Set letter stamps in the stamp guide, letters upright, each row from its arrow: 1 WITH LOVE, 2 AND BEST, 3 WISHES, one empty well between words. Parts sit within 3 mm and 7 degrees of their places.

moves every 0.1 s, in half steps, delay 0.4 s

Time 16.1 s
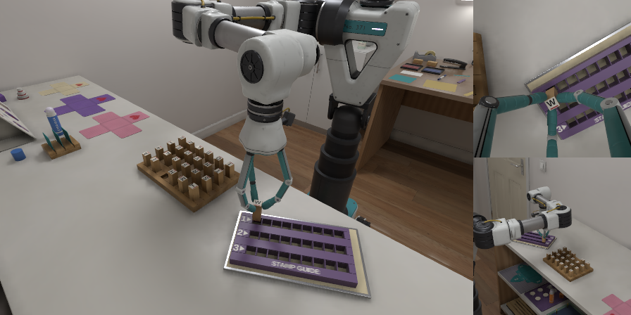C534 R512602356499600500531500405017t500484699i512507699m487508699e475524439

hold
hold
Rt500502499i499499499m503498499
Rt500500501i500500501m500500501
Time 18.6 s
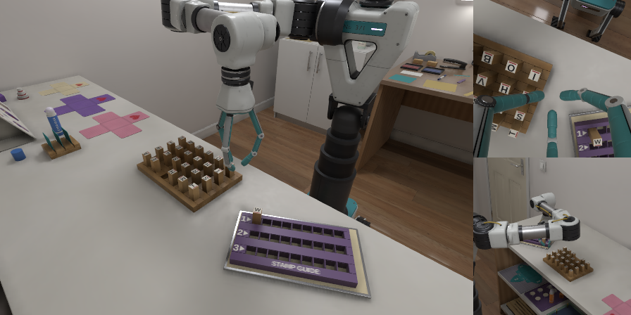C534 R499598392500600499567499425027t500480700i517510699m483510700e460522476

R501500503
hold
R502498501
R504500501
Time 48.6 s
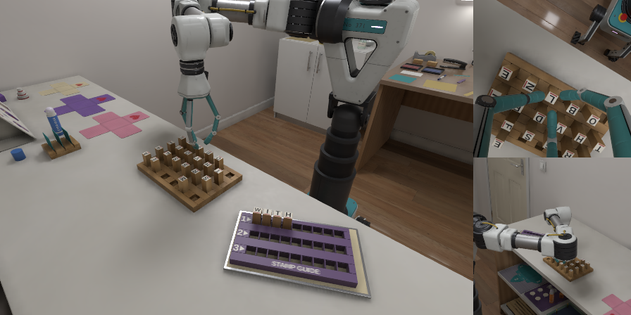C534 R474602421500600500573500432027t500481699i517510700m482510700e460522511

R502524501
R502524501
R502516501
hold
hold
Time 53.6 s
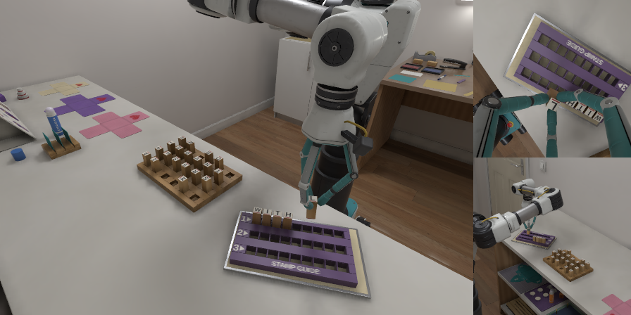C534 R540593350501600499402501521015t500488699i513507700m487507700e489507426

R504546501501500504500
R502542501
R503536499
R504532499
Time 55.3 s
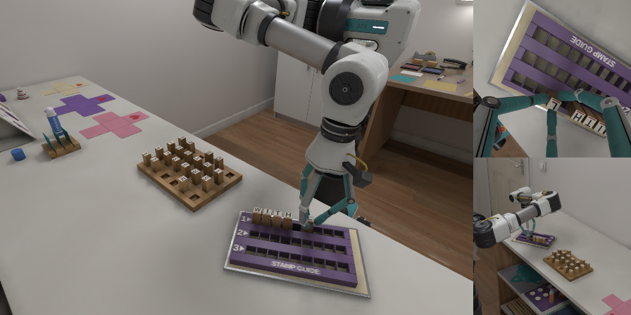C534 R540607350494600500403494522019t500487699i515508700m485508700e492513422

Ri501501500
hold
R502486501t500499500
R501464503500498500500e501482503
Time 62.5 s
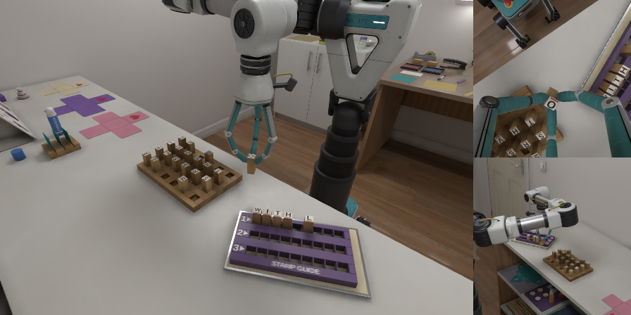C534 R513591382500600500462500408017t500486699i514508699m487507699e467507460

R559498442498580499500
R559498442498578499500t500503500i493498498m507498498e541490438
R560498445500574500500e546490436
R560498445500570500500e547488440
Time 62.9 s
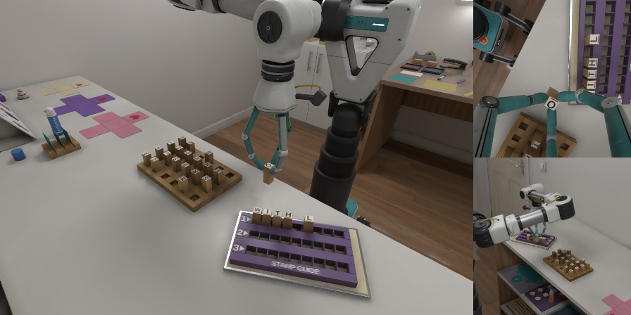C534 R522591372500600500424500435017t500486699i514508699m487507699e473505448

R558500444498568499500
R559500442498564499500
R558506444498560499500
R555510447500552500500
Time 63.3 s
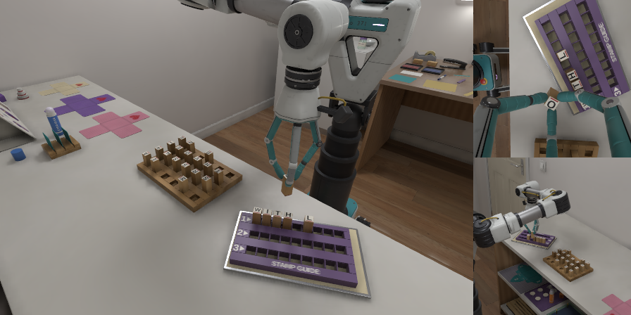C534 R530591364500600500405500469017t500486699i514508699m487507699e478504440

R548512453500542500500
R535510468498528499500
hold
hold
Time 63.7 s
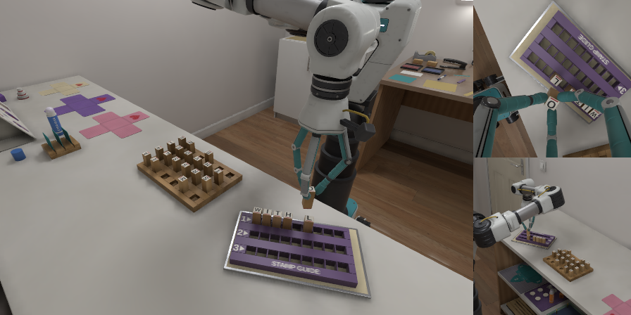C534 R541592353500600500400500509017t500486699i514508699m487507699e489503428

hold
hold
R502508501500498500500
R502520501501498498500
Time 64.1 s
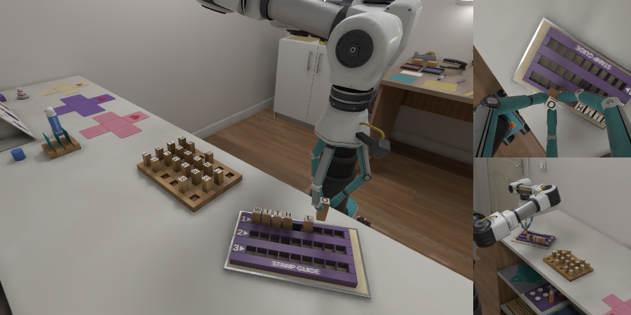C534 R545593349501600499402501521017t500486699i514508699m487507699e493504424

R502536501
R503544499501498498500e500522494
R503544499
R504542501
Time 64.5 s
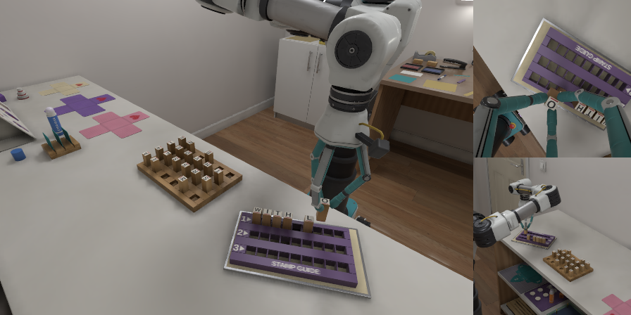C534 R545595349501600499402501520017t500486699i514508699m487507699e492505424

R504536501
R502532501
R502522501t500503499i494499499
hold
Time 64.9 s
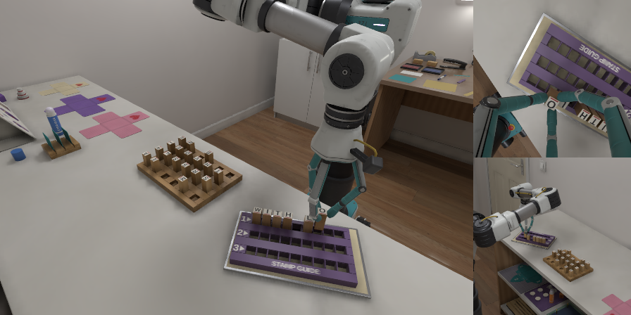C534 R545601349502600500402502520017t500486699i514508699m487507699e492507423

hold
hold
hold
Rt500501499i497499499m503499499
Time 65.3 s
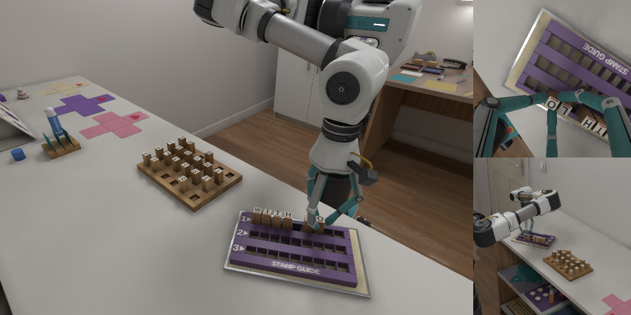C534 R545607349502600500402502520017t500486699i514508700m487508699e492511422

Rt500499500i500500501m500499500
Ri501501500m499500500
Rt500498500i501501500m499501500
Rt500498500i502501499m498502500
Rt500497500i503502500m498502500
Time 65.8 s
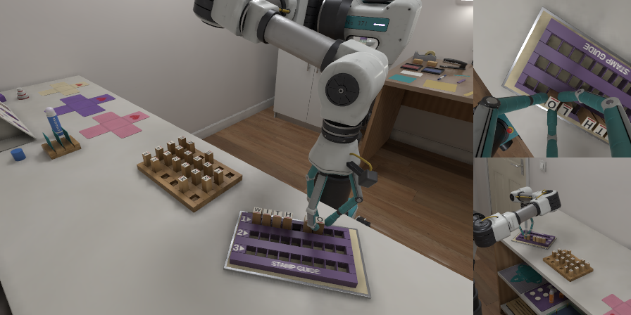C534 R545607349502600500402502520018t500486699i514509700m486508700e492511422

Rt500497500i502501500
Rt500497500
R502486501
R501462503500498500500
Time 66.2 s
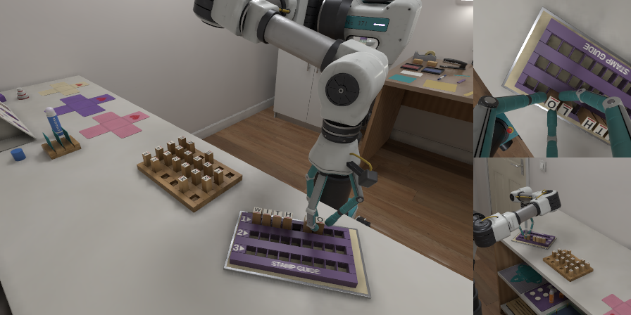C534 R545607349502600500402502520023t500484699i516510700m484509700e492511422

R490446509499488502500
R474444525499472502500
R457458538499458502500
R443474548500448500500
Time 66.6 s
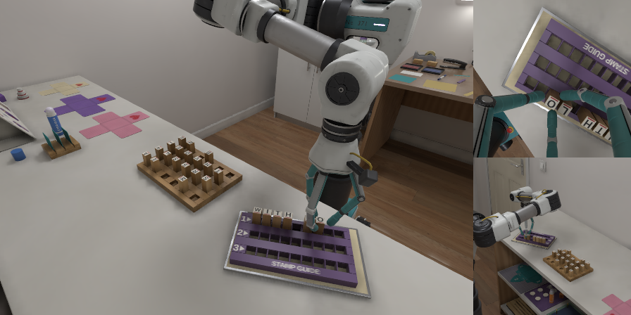C534 R545606349502600500402502520027t500480699i518510700m483510700e492511422

R437490552502442501500e448498558
R434496555502436501500e450502559
R434498555499432502500e451504561
R436498556499430502500e449510567
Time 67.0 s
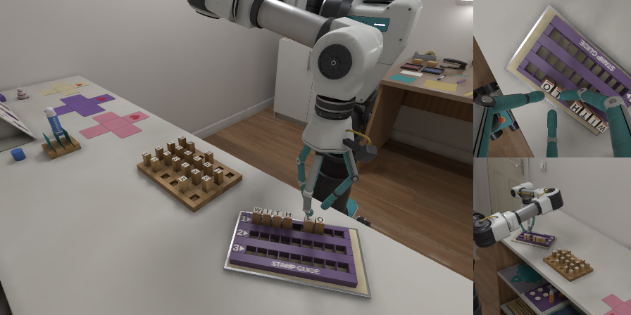C534 R538597354501600499400501499027t500480699i518510700m483510700e486507429

R436498556499426502500e453508566
R436498556500424500500
R436498554502420501500
R435498553500420500500
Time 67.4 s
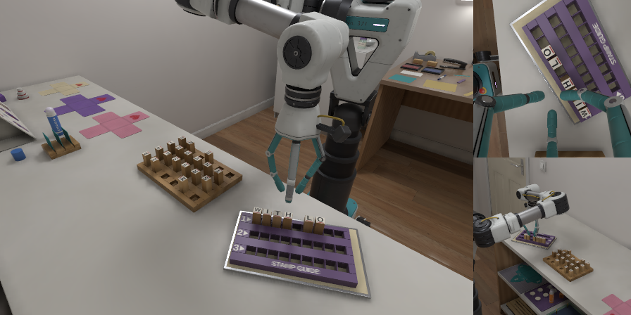C534 R527597363501600499407501462027t500480699i518510700m483510700e478507440

R435498553499418502500
R434498555499418502500e465512575
R436498556501418503500e471508570
R436498556501418503500e475504572
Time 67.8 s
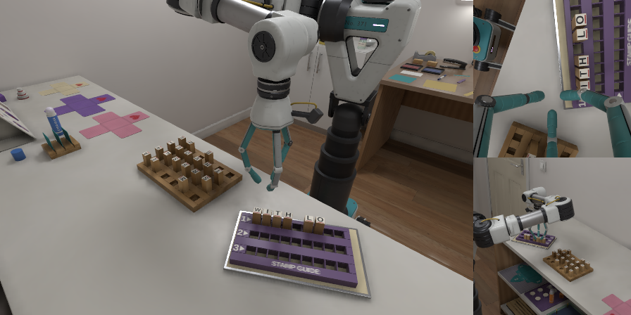C534 R517597371501600500429501430027t500480699i518510700m483510700e472508449

R436498556501418503500
R436498556499420502500
R436500556500422500500
R434498555500424500500
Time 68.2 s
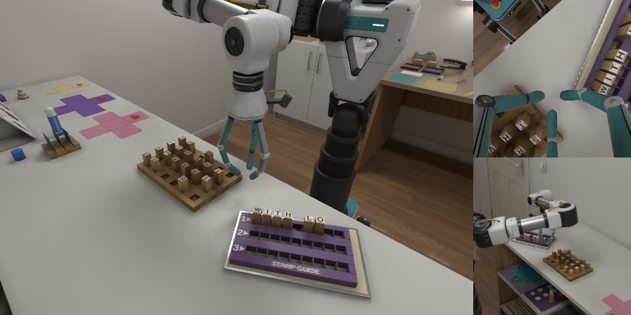C534 R504597381501600499475500403027t500480699i518510700m483510700e465510464

R435498553502426501500
R435496553501430503500
R436500554501434503500
R436502556499438502500e494510572
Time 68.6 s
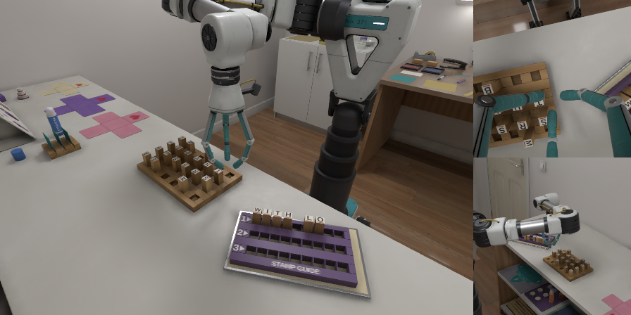C534 R493597391501600499520499402027t500480699i518510700m483510700e461512477

R442512551499446502500e496510566
R451522542499454502500
R467526529502466501500
R483518517
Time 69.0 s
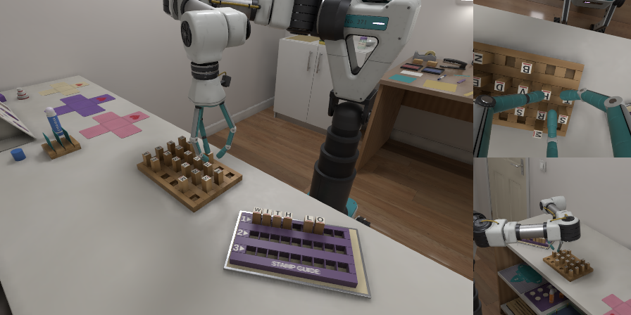C534 R482597400501600500556499417027t500480699i518510700m483510700e459515489

hold
hold
R502498501499500502500
hold
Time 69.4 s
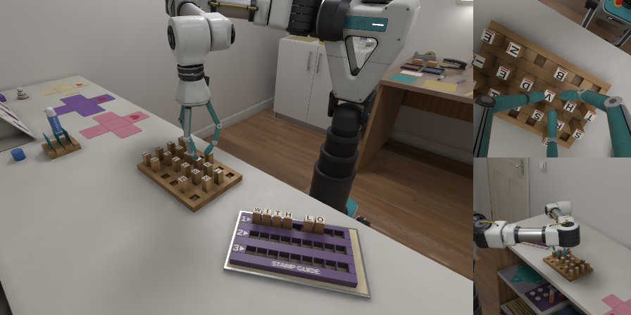C534 R474601406501600500573500431027t500480699i518510700m483510700e459516495

hold
R504508499
R504518499
R504526499
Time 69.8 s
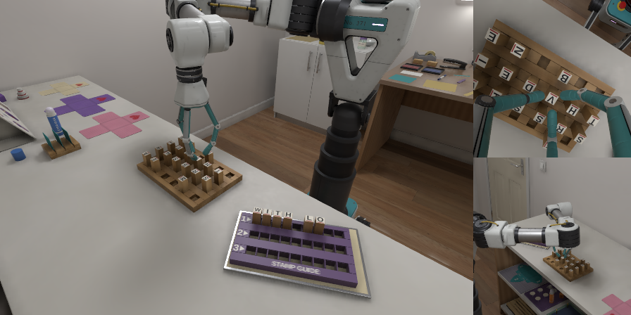C534 R474602406500600500573500432027t500480699i518510700m483510700e459517496

R502524501
R502516501
hold
hold
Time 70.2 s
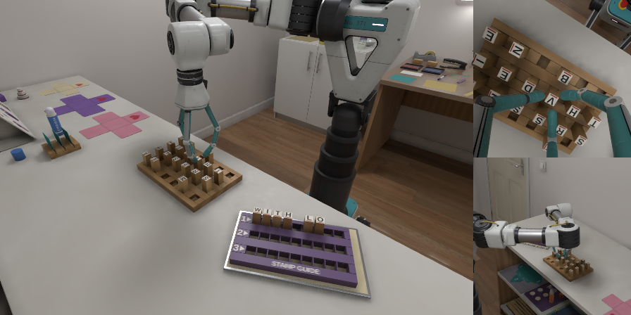C534 R474604406500600500573500432027t500480699i518510700m483510700e459518495

hold
Rt500502501i497498500m503498500
Rt500504501i495497500m505497500
Rt500505500i495497500m505497500
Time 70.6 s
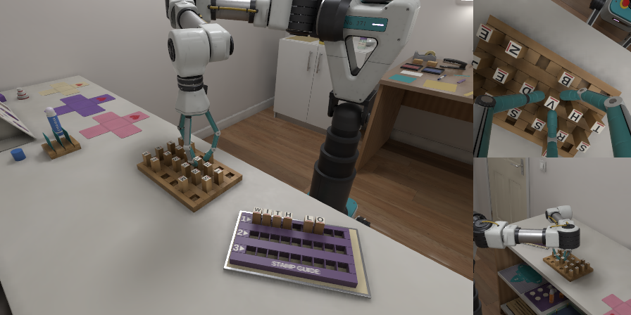C534 R474607406500600500573500432027t500480699i517510700m483510700e459519495

Rt500507499i495497499m501499499
Rt500506499i499500499m501500499
Rt500503499i494497498m506497498
R503494499t500502499i492496497m510495497
R503472499500502500500t500501499
R504446499500506500500i492498498m507498498
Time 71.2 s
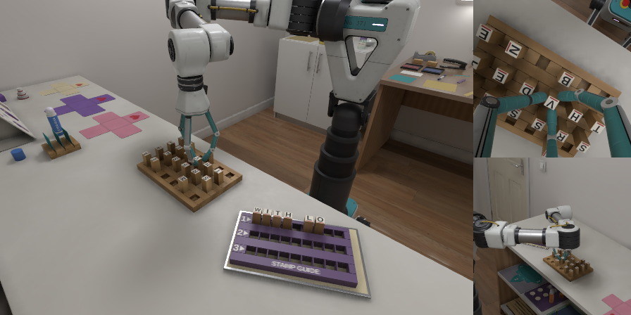C534 R474607406500600500573500432018t500486700i514508700m485508700e459519495

R510422495500520500500
R519416490500534500500
R539432473500548500500e504468472
R557454459500556500500e505466455
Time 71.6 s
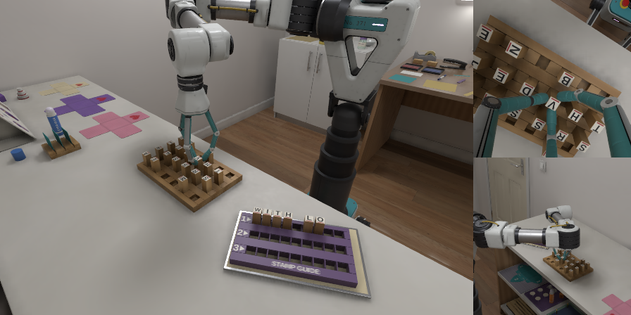C534 R474605406500600500573500431016t500487699i514507700m487506699e459518495

R571476449500562500500
R577486444500564500500i492499498m508499498
R579496443501568498500
R578498443501572498500
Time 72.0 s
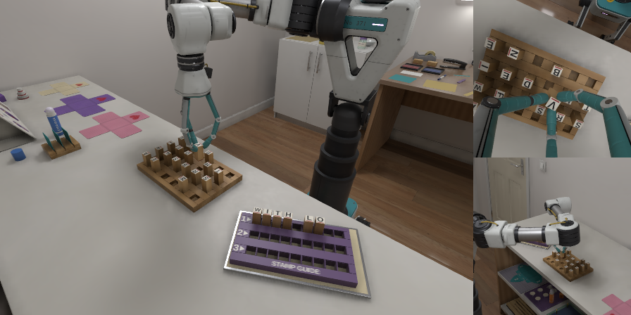C534 R478593403500600499558500418016t500487699i513507700m487507700e460512492

R578498443500576500500e517484423
R579496443498578499500e520480426
R579496443498580499500t500501500
R579498443498582499500
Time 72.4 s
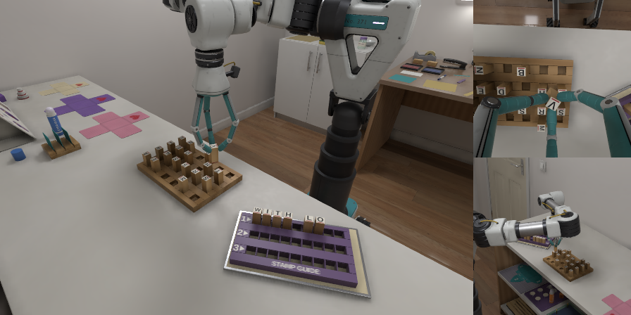C534 R490591394500600500524500403016t500487699i513507700m487507700e461509479

R578498443500582500500
R578498443500582500500
R579498443498582499500
R579498443498582499500e539486427
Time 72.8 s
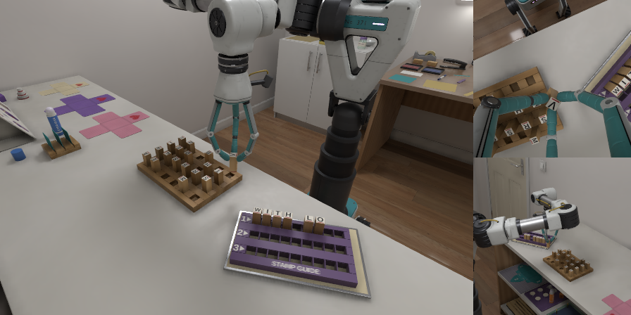C534 R503591384500600500479500402016t500487699i513507700m487507700e465506465

R579498443498580499500e542484428
R579496443500580500500e547486426
R579498443500578500500e549486426
R579498443498574499500
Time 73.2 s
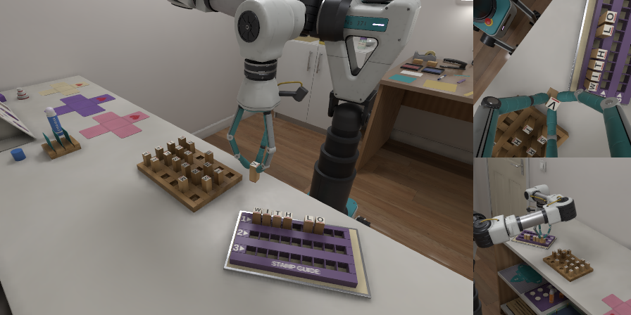C534 R515591374500600500436500423016t500487699i513507700m487507700e471504452

R578498443498572499500
R578498443498568499500
R578500443500564500500
R577506444500558500500
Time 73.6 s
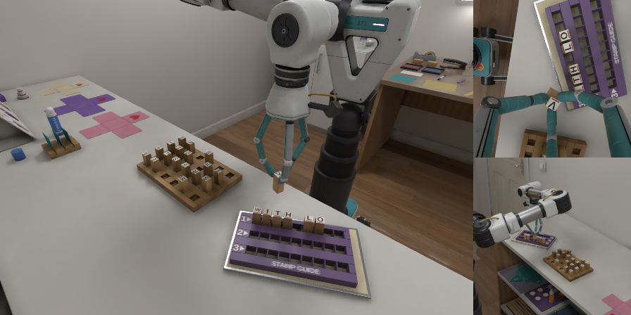C534 R528591365500600500409500459016t500487699i513507700m487507700e480501439

R573510449500552500500e561498441
R562512456498542499500
R542508472498528499500
R522504486
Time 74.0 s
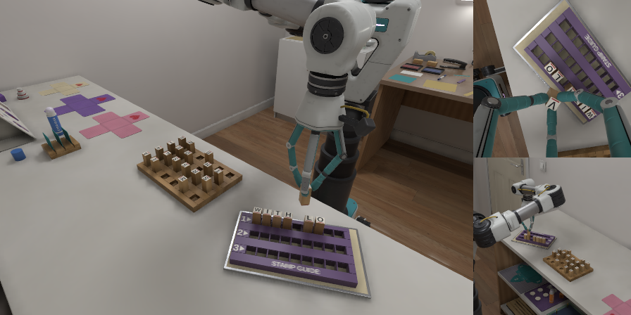C534 R539591356500600500400500493016t500487699i513507700m487507700e488500430

hold
hold
hold
R506508500500498506500
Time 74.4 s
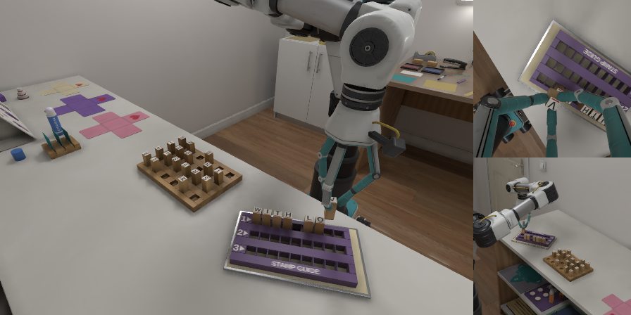C534 R550593348500600500402500520016t500487699i513507700m487507700e497500421

R509522499499496510500
R511536500
R508546501500498506500
R504546501
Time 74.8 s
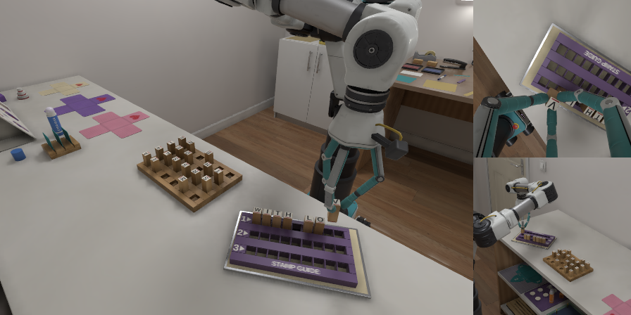C534 R550593348500600500402500521016t500487699i513507700m487507700e498500421

R502542501
R503536499
R502532501
R504522501
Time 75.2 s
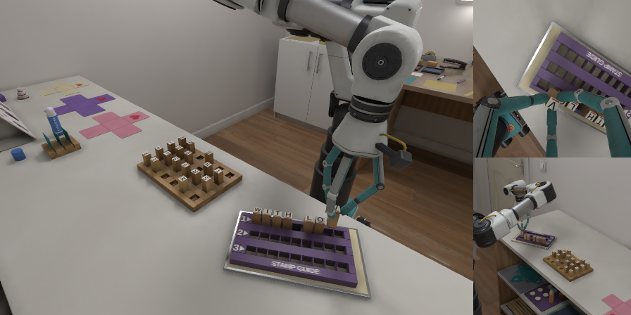C534 R551599348496600500402496519016t500487699i513507700m487507700e500503418

R502510501
hold
hold
hold
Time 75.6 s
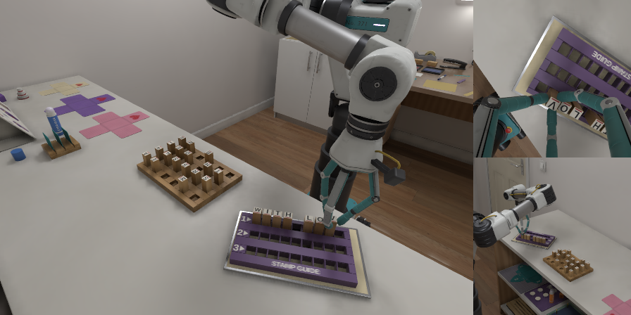C534 R551606348495600500402496519016t500487699i513507700m487507700e500506417

Rt500501500i496499499m504499499
Rt500499500i500500501m500500501
Ri501501500m499501500
Rt500498500i501501500m499501500
Rt500497500i502501499m498501499
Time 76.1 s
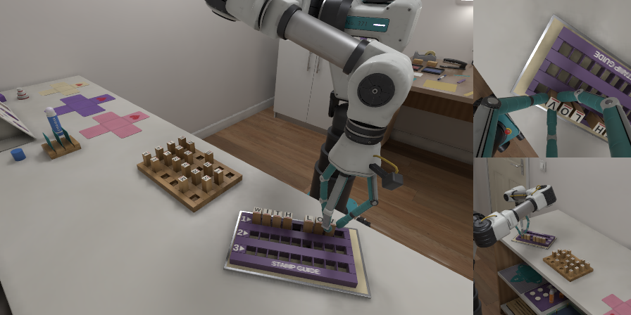C534 R551607348495600500402496519016t500487699i514507700m487507700e500507417

Rt500497500i502501500m498501500
Rt500496500i503502500m497502500
Ri501501500m499501500
Rt500498500
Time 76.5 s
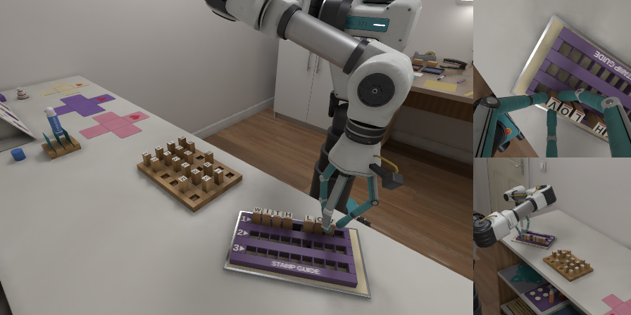C534 R551607348495600500402496519020t500485699i515508700m485508700e500507417

hold
R502484501
R499458504500496500500
R484444516500486500500e481466525
R457444538502470501500
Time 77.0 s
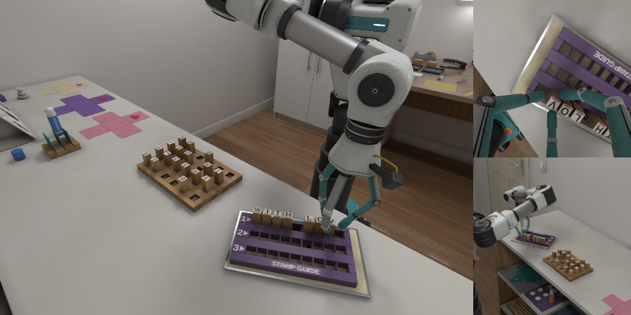C534 R551607348495600500402496519027t500481699i518510700m483510700e500507417

R431462558503454499500
R414478569504442499500
R406492575504436499500
R406496575504430499500e423502587
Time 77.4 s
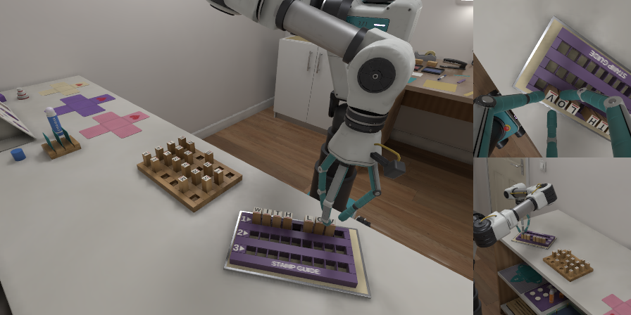C534 R548600350495600499401496512027t500481699i518510700m483510700e497502421

R407498577504426499500
R408498576503422499500
R407500577504418499500
R406500575504416499500
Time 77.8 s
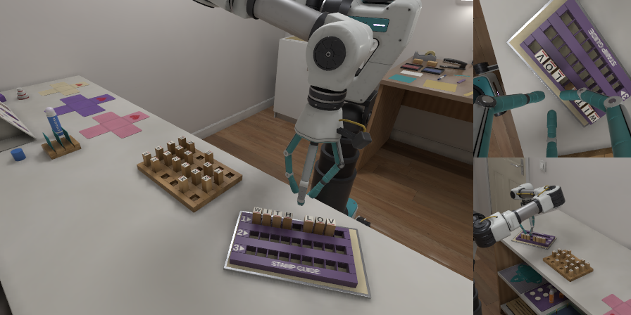C534 R533597362496600500403496477027t500481699i517510700m483510700e483502435

R406498575504412501500e447514602
R408498576502412501500e451514608
R407498577503410499500e456516612
R407498577503410499500e463516612
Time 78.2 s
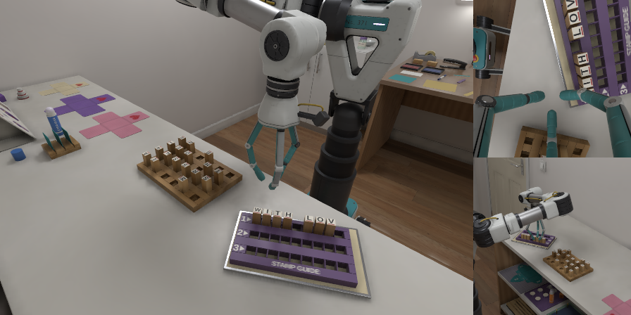C534 R516597375497600499423498436027t500481699i517510700m483510700e472504451

R405496577504412499500
R408496576502412501500
R406498575502414501500
R406498575502416501500
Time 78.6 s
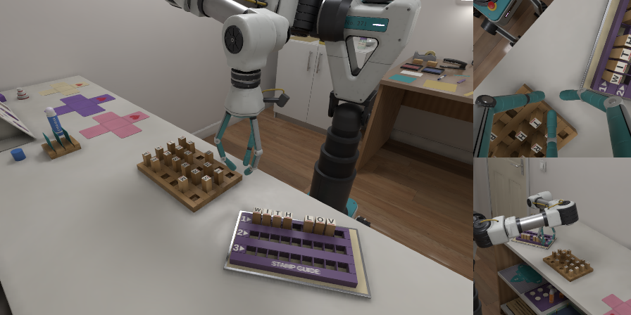C534 R500597387499600499465499406027t500481699i517510700m483510700e464506470

R407498577502420501500e492520601
R408498576502424501500
R408498576502428501500
R408502576502432501500
